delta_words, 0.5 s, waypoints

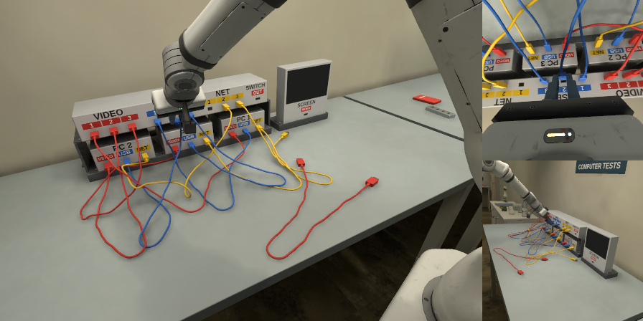R -181 261 642, -32 70 64, -90 0 -44, 15. Camera 412, -2 53 85, 100 5 0

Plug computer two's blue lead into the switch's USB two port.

R left 11 down 1 away 22 tipaway 0 close 15
